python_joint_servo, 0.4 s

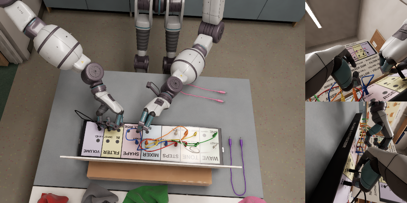R joints 84 56 -114 111 -26 -32 43, 689 -196 95, 80 -19 -56, 27 96 5, 0, tips 24 42 133, 27 68 136, 8 54 93. L joints 17 10 -28 100 -62 -5 79, 707 -53 150, 78 -42 -46, -45 12 -88, 7, tips 24 -39 133, 26 -78 135, 9 -54 93. Torso joints 552. Base. Camera 1063 -10 1194, -43 0 -90, -5 100 3
right.servo_j([1.474, 0.975, -1.992, 1.934, -0.455, -0.563, 0.756])
right.gripper.move(0.000)
right.move_thumb(0.024, 0.042, 0.133)
right.move_index(0.027, 0.068, 0.136)
right.move_middle(0.008, 0.054, 0.093)
left.servo_j([0.299, 0.182, -0.481, 1.748, -1.076, -0.082, 1.378])
left.gripper.move(0.007)
left.move_thumb(0.024, -0.039, 0.133)
left.move_index(0.026, -0.078, 0.135)
left.move_middle(0.009, -0.054, 0.093)
torso.move(0.552)
base.move(0.000, 0.000, 0.000)

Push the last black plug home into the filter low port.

right.servo_j([1.456, 0.974, -1.983, 1.923, -0.475, -0.558, 0.766])
right.move_thumb(0.027, 0.066, 0.121)
right.move_index(0.032, 0.050, 0.123)
right.move_middle(0.009, 0.054, 0.086)
left.servo_j([0.300, 0.182, -0.481, 1.747, -1.076, -0.082, 1.378])
left.move_thumb(0.024, -0.039, 0.134)
left.move_index(0.027, -0.078, 0.135)
left.move_middle(0.009, -0.055, 0.092)
